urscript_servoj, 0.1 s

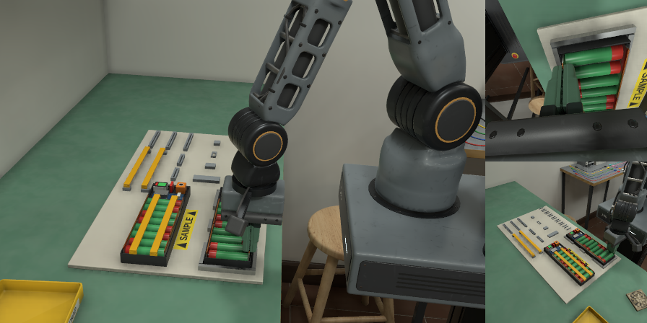R joints -27 21 136 -4 24 -62, 338 135 55, 0 -3 -100, 100 4 0, 0. Torso joints 515. Base. Camera 291 849 559, 8 -89 -45, -99 -11 5
servoj([-0.4672, 0.3631, 2.3757, -0.0653, 0.4116, -1.0809])
rq_move(254)
set_torso([0.515])
set_base([0.000, 0.000, 0.0000])

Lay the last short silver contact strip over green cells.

servoj([-0.4495, 0.3774, 2.3801, -0.0091, 0.3843, -1.1514])
rq_move(255)
set_base([0.000, 0.000, -0.0004])
